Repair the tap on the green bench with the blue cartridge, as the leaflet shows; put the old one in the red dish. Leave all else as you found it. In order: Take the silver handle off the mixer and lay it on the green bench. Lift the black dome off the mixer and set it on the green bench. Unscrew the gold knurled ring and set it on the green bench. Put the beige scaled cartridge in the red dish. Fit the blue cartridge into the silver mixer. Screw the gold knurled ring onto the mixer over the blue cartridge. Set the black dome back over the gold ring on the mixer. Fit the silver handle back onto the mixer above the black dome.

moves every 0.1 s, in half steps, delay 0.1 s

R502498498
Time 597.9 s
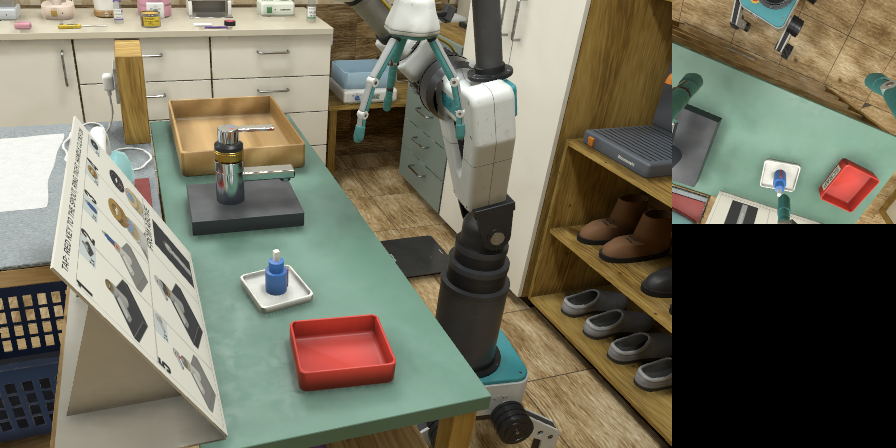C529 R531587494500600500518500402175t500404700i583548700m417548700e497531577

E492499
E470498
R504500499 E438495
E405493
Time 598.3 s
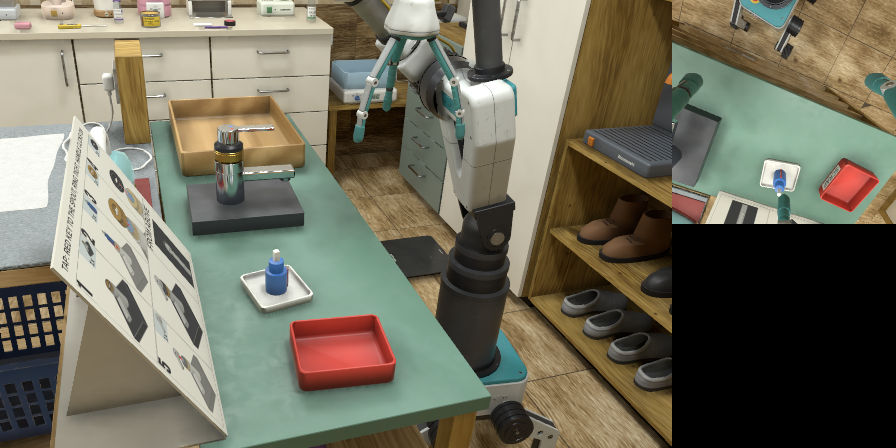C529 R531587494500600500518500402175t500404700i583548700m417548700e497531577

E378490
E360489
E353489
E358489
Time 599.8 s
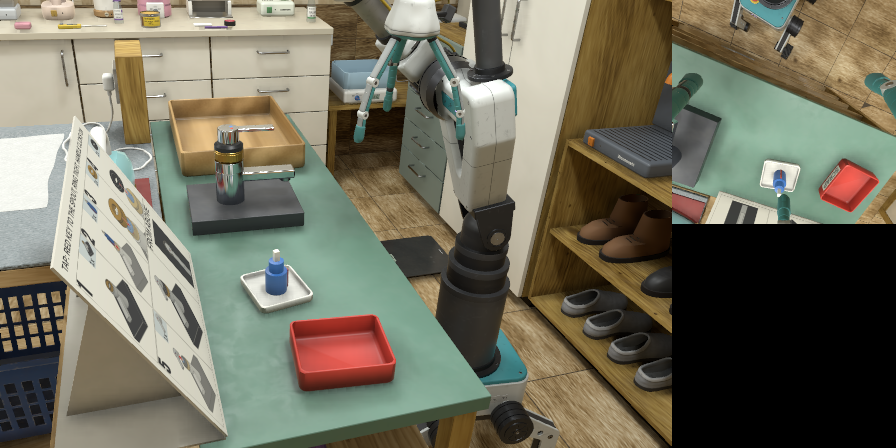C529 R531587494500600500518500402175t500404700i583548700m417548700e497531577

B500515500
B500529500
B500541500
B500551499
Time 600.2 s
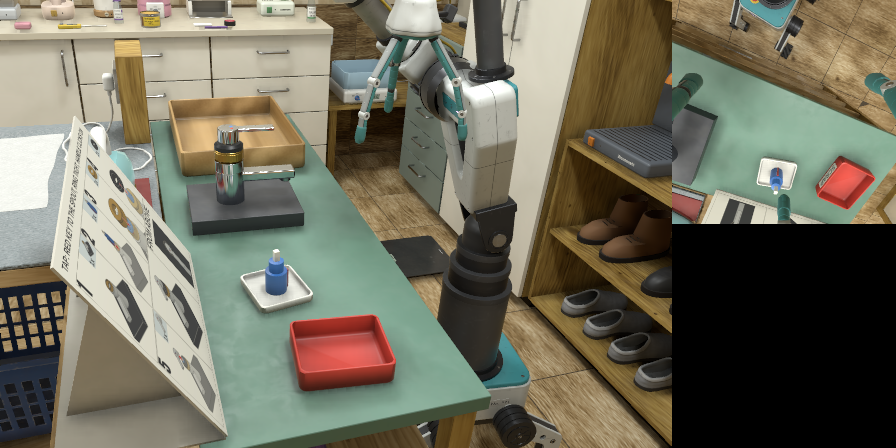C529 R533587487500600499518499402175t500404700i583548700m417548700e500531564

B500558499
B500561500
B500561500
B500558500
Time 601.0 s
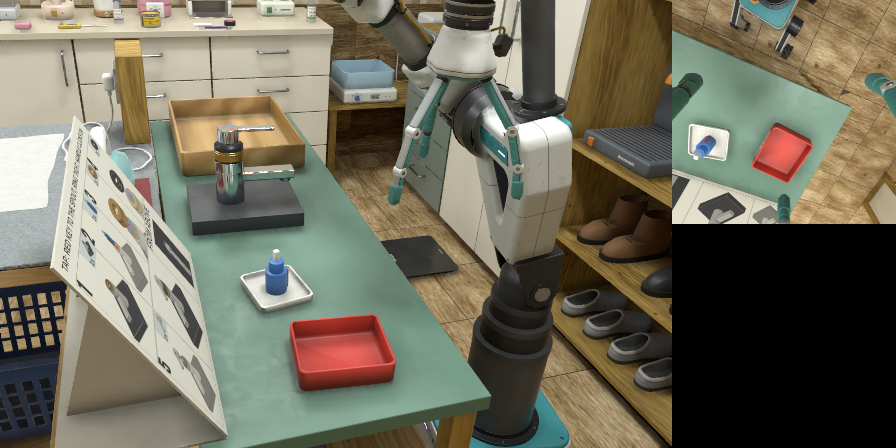C529 R542587437500600500518500402175t500404700i583548700m417548700e508531520

B500510500
hold
hold
hold
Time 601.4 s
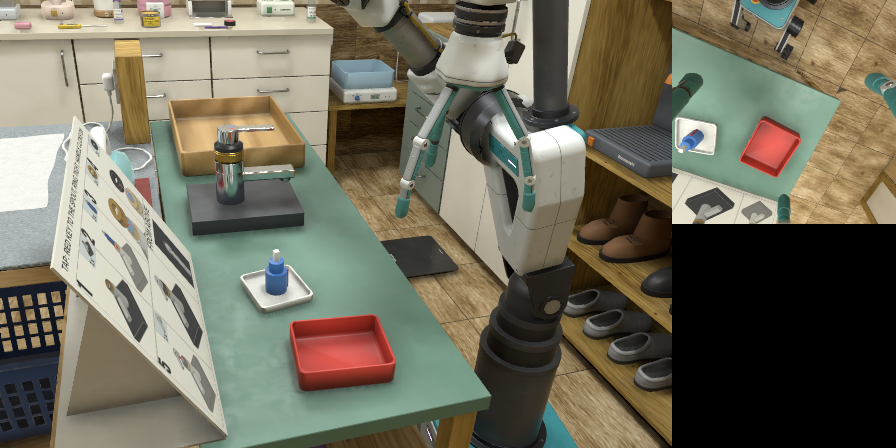C529 R542587435500600500518500402175t500404700i583548700m417548700e508531520

hold
hold
R485496514500510500500t500505500i496498500m504498500 B500500500
R465492534500520502500t500510500i491495500m509495500
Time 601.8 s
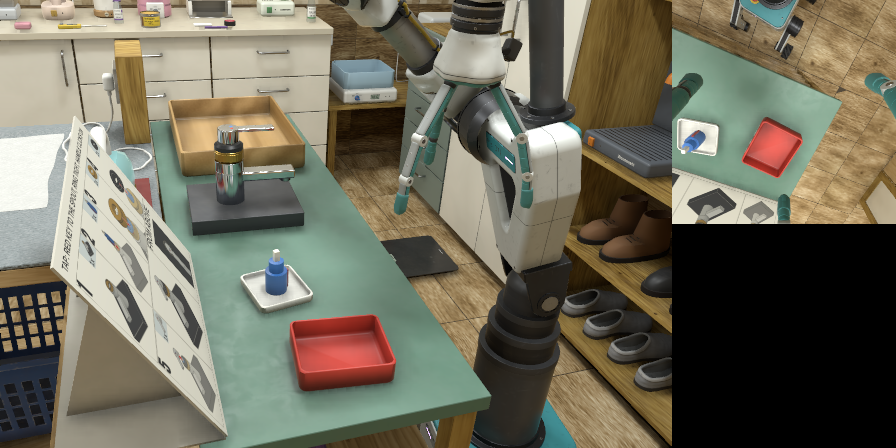C529 R542587435500600500518500402175t500404700i583548700m417548700e508531518

R437492566500540502500t500512500i490494500m510494500
R417496586500556500500t500511500i491495500m509494500
R402498598500570500500t500511500i491495500m509495500e482494621
R395500605502580500500t500511500i491495500m509495500
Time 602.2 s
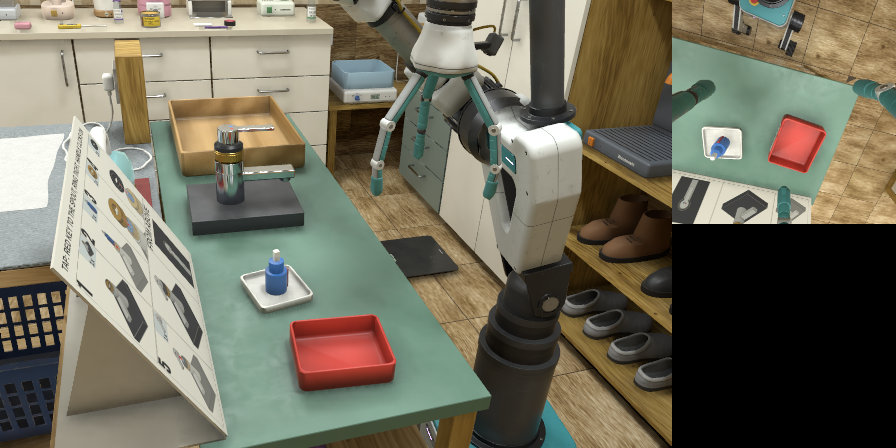C529 R531586446500600499493499400148t500420700i570540700m430540700e504530535

R395502605502588500500t500511500i491494500m510495500
R397504603502594500500t500511500i491494500m510495500
R398504599500596500500t500511500i490495500m510494500e511502614
R400504597502598500500t500511500i490495500m509494500e519500605
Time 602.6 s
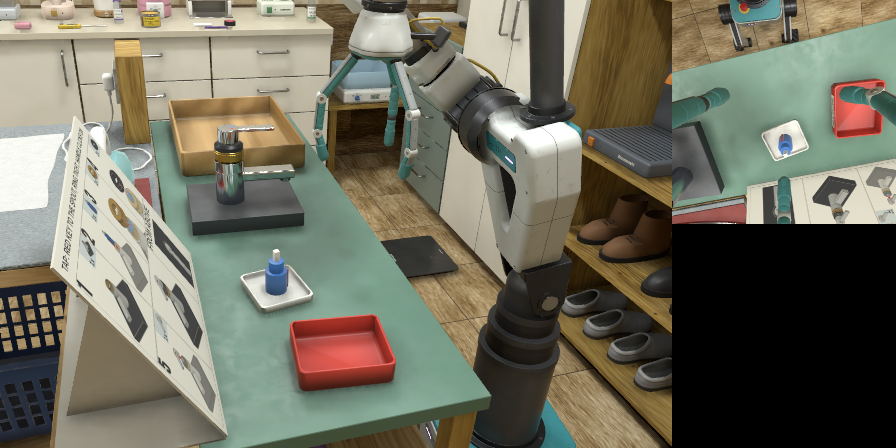C529 R512587464500600500445500417118t500436700i557533700m443533700e504530556

R403504596502598502500t500511500i490495500m510494500
R403504594502596502500t500511500i490494500m510494500
R403504594502596502500t500512500i490494500m510494500
R403506596500596502500t500512500i490494500m510494500e521510575
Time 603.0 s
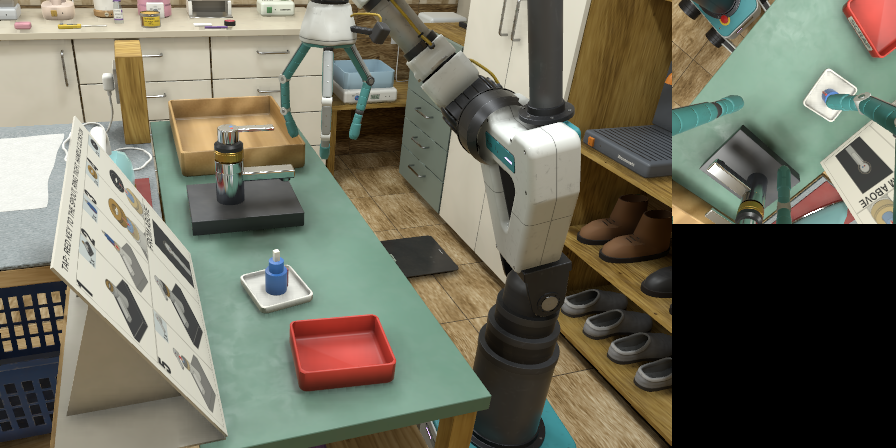C529 R495588481500600500408500461087t500451700i544526700m456525700e508531571

R400506597502598502500t500512500i490494500m510494500e522510569
R398506599502596502500t500505500i490494500m510495500e519512563
R396508601502594500500t500505500i495497500m505498500e514518556
R395510603500590500500t500502500e511520551
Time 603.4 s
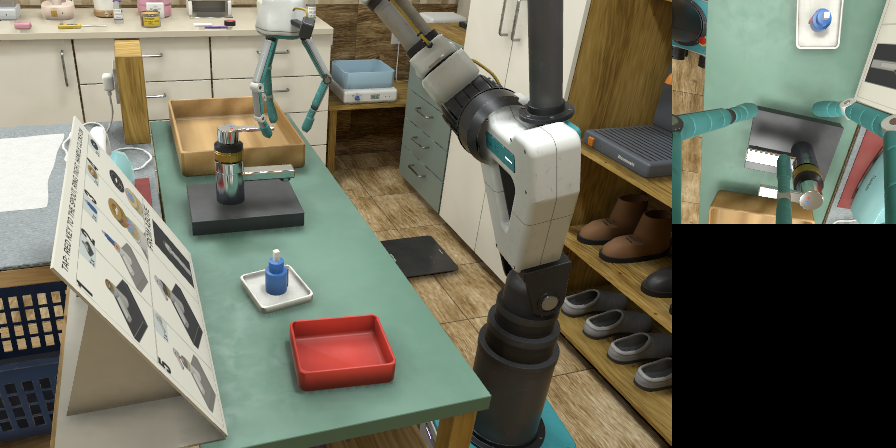C529 R478590498500600500401500517060t500463700i531518700m469518700e511533582

R395510603502582502500t500509498i492495498m508495498
R402510598502572502500t500501500i498499500m502499500
R420512581502556502500
R440512560502540502500
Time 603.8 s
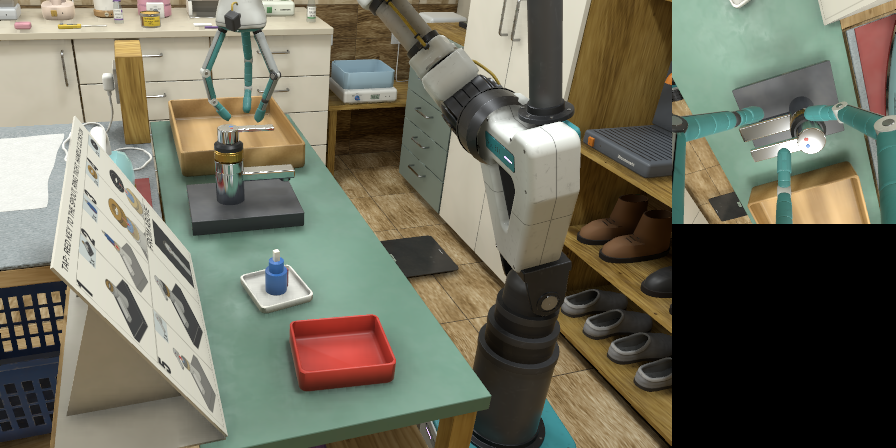C529 R460592515501600500420501560050t500468699i527516699m473516699e512536589

R465508534502522502500
Rm499500500
hold
hold
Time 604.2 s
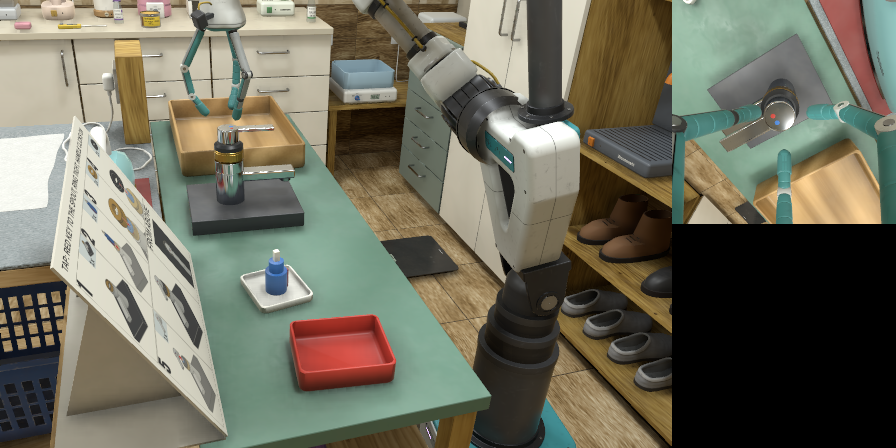C529 R453593521500600500429500571054t500467700i529517700m471517700e512538590

hold
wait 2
R505494495
hold
hold
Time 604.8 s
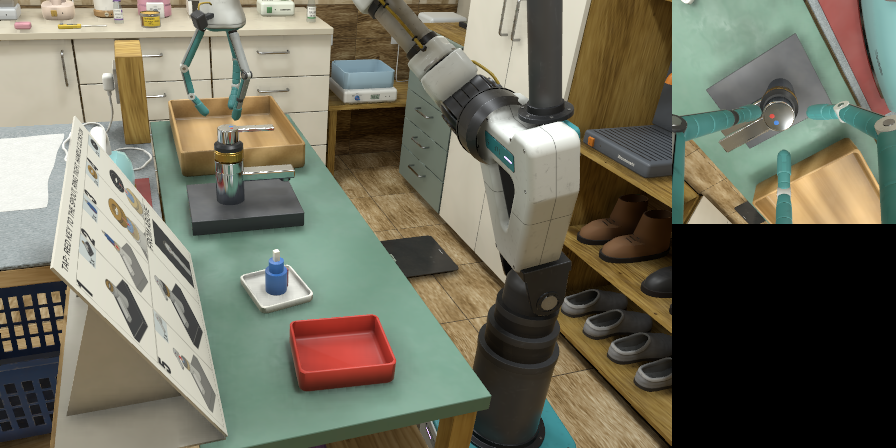C529 R453593521500600500429500571054t500467700i529517700m471517700e512537590

hold
hold
R511524496e500508510
R517550495e499516518
R517568497e496522522
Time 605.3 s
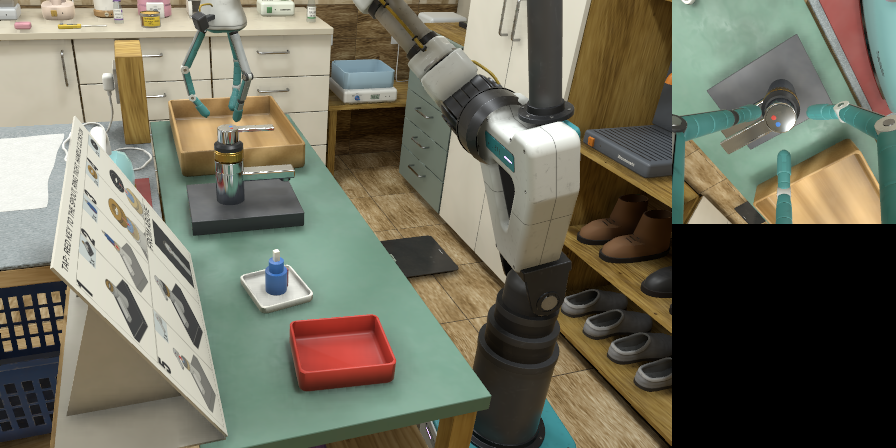C529 R455597521500600500429500571054t500467700i529517700m471517700e512538591

R511564498
R504542499
R505520497
hold
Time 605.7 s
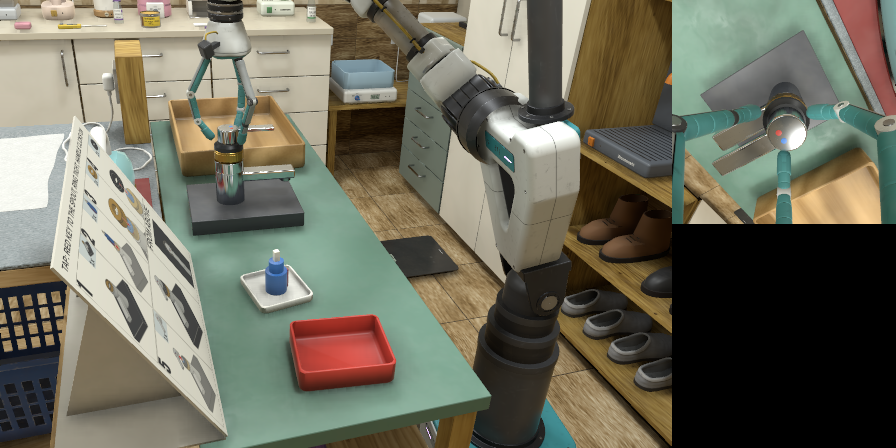C529 R456605521500600500429500571054t500467700i529517700m471517700e511541593

hold
R502498498
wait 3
R502498500
hold
hold
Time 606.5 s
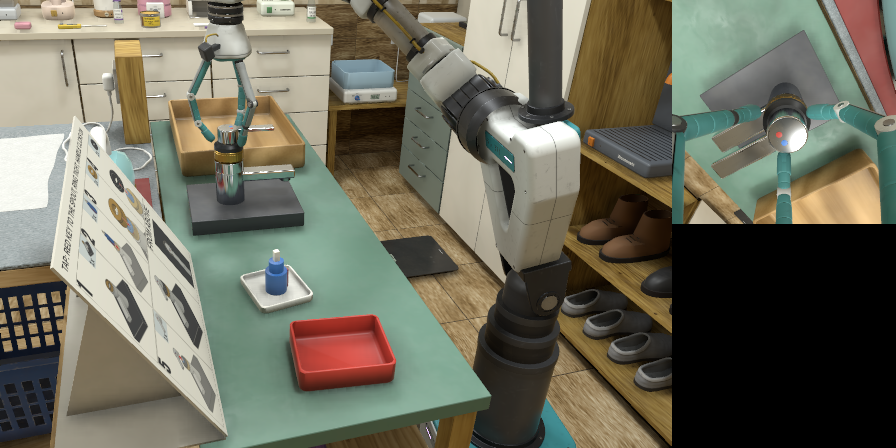C529 R456605521500600500429500571054t500467700i529517700m471517700e511541594

hold
hold
Rt500506500i495497500m505497500
Rt500512500i490494500m510494500
Rt500513500i489494500m511494500
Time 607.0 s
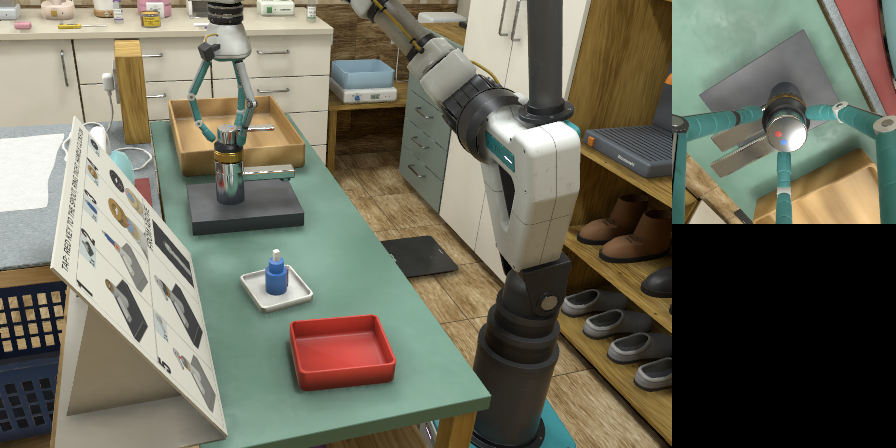C529 R456606521500600500429500571041t500474700i524514700m476514700e511541594

Rt500504498i495497498m505497498
R502496498t500512495i480489492m517490493
Rt500522491i468481486m529483487
R502492498t500524491i466481485m531482486
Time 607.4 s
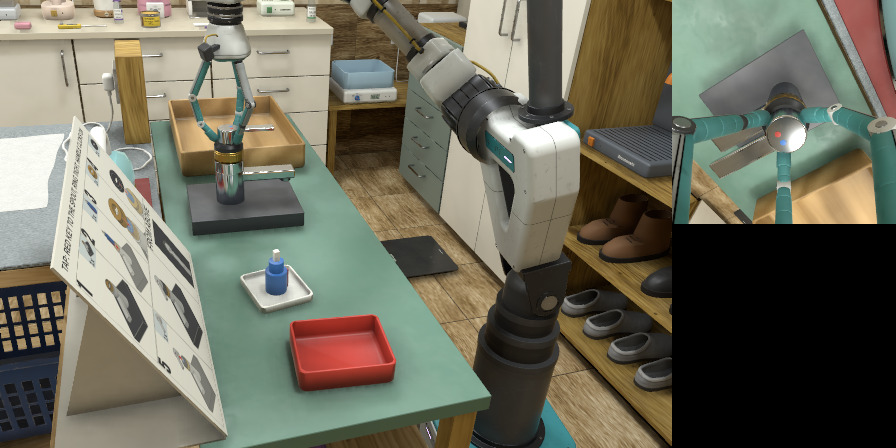C529 R455606521500600500429500571033t500479698i522512699m480511699e511541594

R502484498m531483486
R505470497t500525491i464480484m534481485
R509452494t500528489i459478480m538479481
R532458482t500526490i461478481m537480482
R564478461t500521493i466480486m532483486
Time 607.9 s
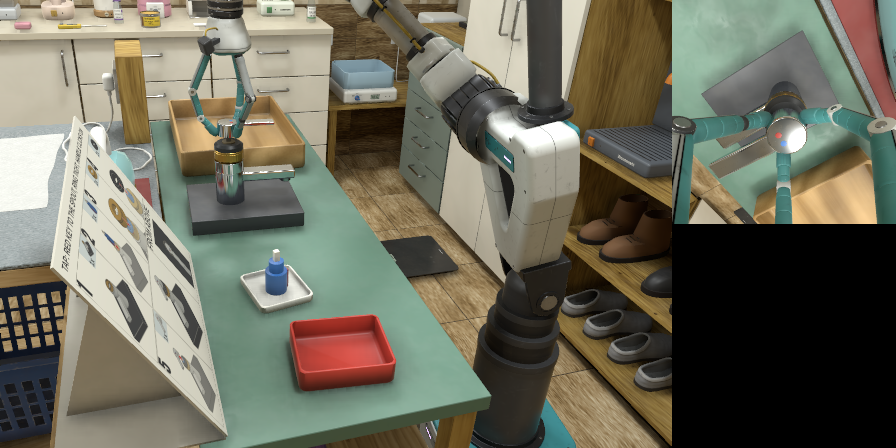C529 R456601520499600500429500571033t500480697i521513699m480511699e512539593

R596502443t500525491i462477482m537480483
R617524430t500529489i457475478m541477479e500498498
R621544427t500532487i453473475m545475476
R617566430
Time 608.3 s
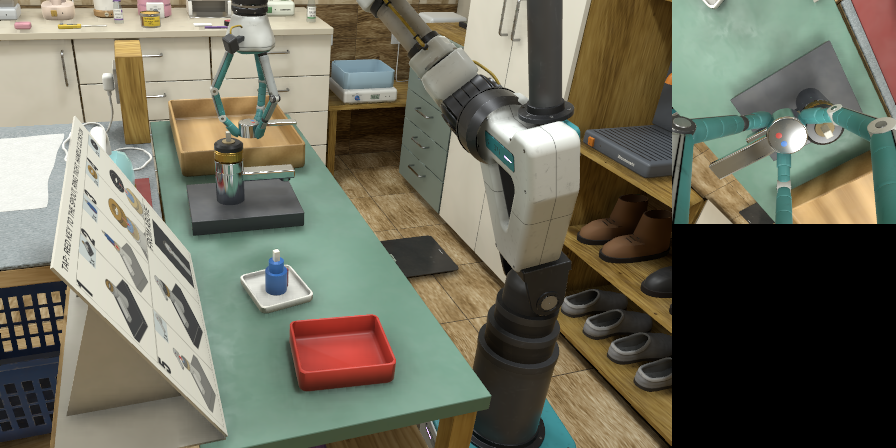C529 R472602511499600501429499571032t500480697i521513699m480511698e513537592

R607582437
R596598443m546476476
R580612454e476510477
R562624465e468520478
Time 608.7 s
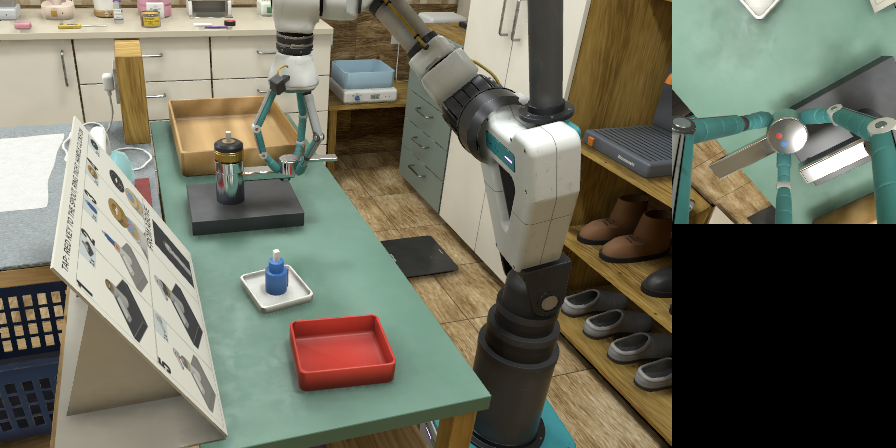C529 R489617500499600501429499571032t500480697i521513699m480512698e510537587

R543624476e463528479
R527616485e462534485
R516594493e467534490
R509564498e477528494
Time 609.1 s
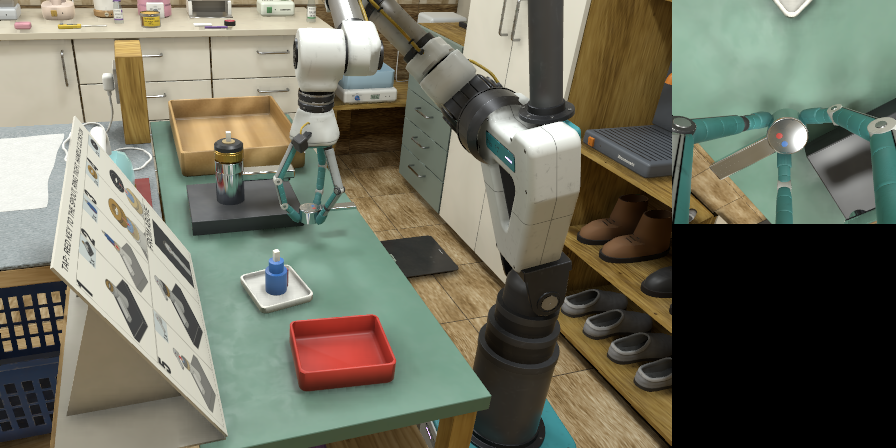C529 R496638496500600501429499571032t500480697i521513699m480512698e504541583

R506534499e487518502
hold
R502502498
hold
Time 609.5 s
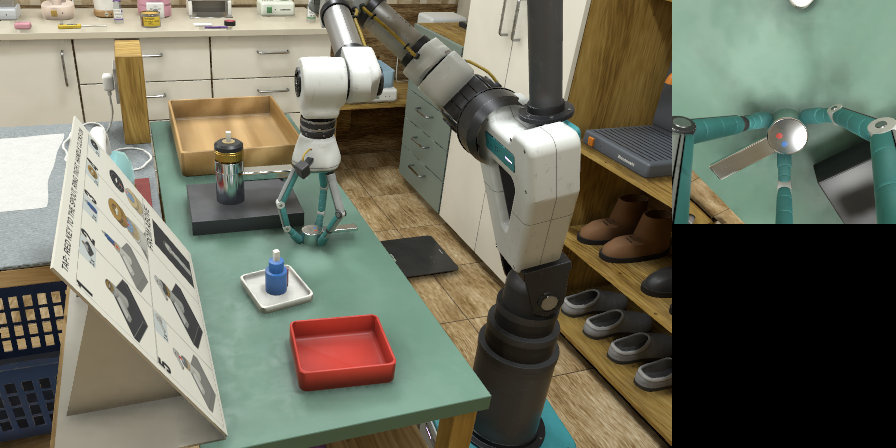C529 R496644496500600500429500571032t500480697i521513699m480512698e503542583

hold
Rt500516495i474486491m525487491
Rt500501500i500500501m501500500
R500500498t500499500i501500500m499500500
R500496498t500499500i501501500m499501500
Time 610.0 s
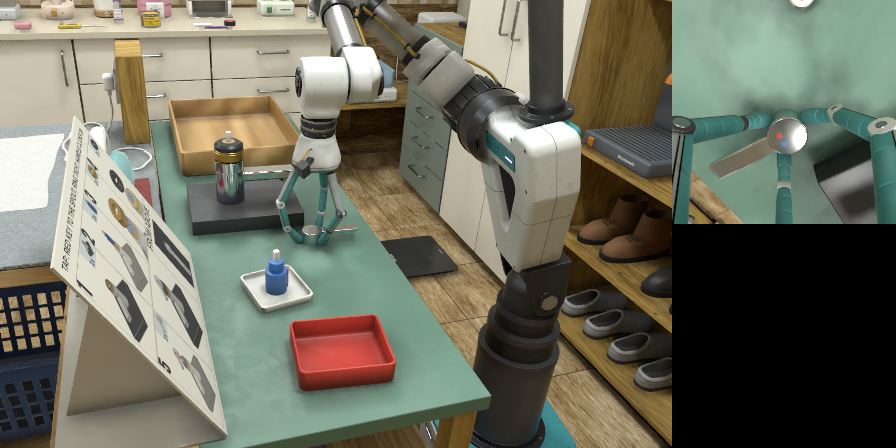C529 R496644496500600500429500571035t500478698i522513699m479512699e503542583

R502474498t500499500i502501500m499501500
R502444500t500499500i502501500m499502500
R496404501500502500500t500490501i507504500m492505500
R489376506500506500500t500484501i509505500m490506500e540468524
